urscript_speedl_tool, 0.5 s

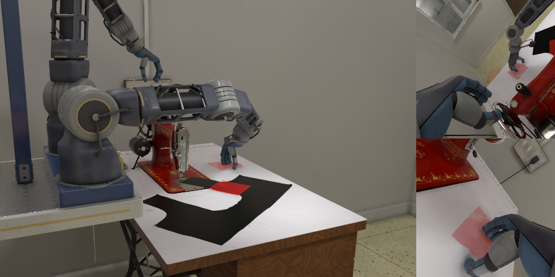R 85 444 1501, -1 100 2, -47 -2 88, 55, tips 13 2 102, 18 72 105, 3 69 105, -10 69 102. L -206 129 1523, 0 100 0, -90 0 -43, 27, tips 13 -20 104, 18 -60 105, 4 -59 105, -10 -60 102. Camera 455, 0 22 97, 100 -1 0

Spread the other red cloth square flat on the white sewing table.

speedl(in_tool([-0.001, -0.057, -0.115, 0.00, 0.00, 0.12]), a=5) # right
rq_move(99) # right
set_thumb([-0.002, 0.003, 0.002]) # right
set_index([0.000, -0.003, -0.001]) # right
set_middle([0.000, -0.003, 0.000]) # right
set_ring([0.000, 0.000, 0.000]) # right
speedl(in_tool([0.047, -0.045, 0.007, -0.01, 0.00, -0.06]), a=5) # left
rq_move(168) # left
set_thumb([0.000, 0.000, 0.000]) # left
set_index([0.000, 0.000, 0.000]) # left
set_middle([0.000, 0.000, 0.000]) # left
set_ring([0.000, 0.000, 0.000]) # left
